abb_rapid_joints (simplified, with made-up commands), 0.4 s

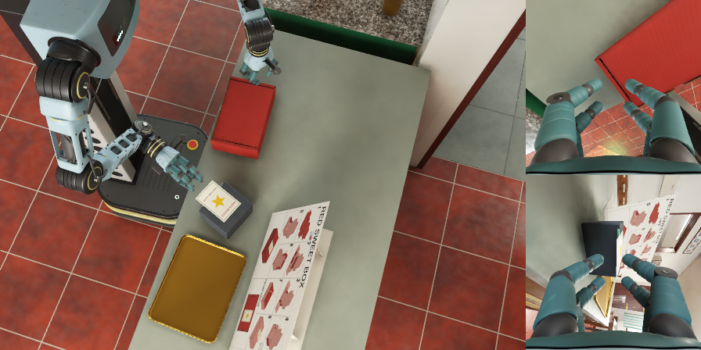R joints 2 35 -82 87 -65 -96 129, 323 -245 76, 88 -44 -17, 16 -8 98, 24, tips 19 -20 131, 19 20 131, -19 20 131, -19 -20 131. L joints 53 35 -80 96 59 -82 114, 435 124 140, 0 0 -100, -59 -81 0, 30, tips 19 23 131, 19 -23 131, -19 -24 131, -19 23 131. Torso joints 885. Base. Camera 657 -760 1685, -8 34 -94, 97 23 0
T_ROB_R: MoveAbsJ [1.6,34.6,-82.1,87.0,-64.9,-96.3,129.2], v10, fine, tool0;
T_ROB_R: g_MoveTo 23.9;
T_ROB_R: Set_thumb [18.9,-20.1,130.7];
T_ROB_R: Set_index [18.6,20.0,131.3];
T_ROB_R: Set_middle [-18.6,19.8,131.1];
T_ROB_R: Set_ring [-18.6,-20.0,131.2];
T_ROB_L: MoveAbsJ [53.1,35.2,-79.8,96.0,59.0,-81.5,114.4], v10, fine, tool0;
T_ROB_L: g_MoveTo 29.6;
T_ROB_L: Set_thumb [18.9,23.0,130.8];
T_ROB_L: Set_index [18.6,-22.8,131.2];
T_ROB_L: Set_middle [-18.6,-23.6,131.4];
T_ROB_L: Set_ring [-18.6,23.4,131.1];
Set_torso [884.9];
Set_base [0.0,0.0,0.0];

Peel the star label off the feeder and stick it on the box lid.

T_ROB_R: MoveAbsJ [4.1,36.0,-79.9,86.3,-62.9,-92.1,129.2], v100, fine, tool0;
T_ROB_R: g_MoveTo 14.2;
T_ROB_R: Set_thumb [18.9,-16.1,130.7];
T_ROB_R: Set_index [18.6,14.0,131.3];
T_ROB_R: Set_middle [-18.6,14.8,131.1];
T_ROB_R: Set_ring [-18.6,-15.0,131.2];
T_ROB_L: MoveAbsJ [53.1,35.2,-79.9,96.0,59.0,-81.5,114.5], v10, fine, tool0;
T_ROB_L: g_MoveTo 29.5;
T_ROB_L: Set_thumb [18.9,23.2,131.5];
T_ROB_L: Set_index [18.6,-22.7,131.2];
T_ROB_L: Set_middle [-18.6,-23.4,131.4];
T_ROB_L: Set_ring [-18.6,23.2,131.1];
Set_base [0.0,0.1,0.0];
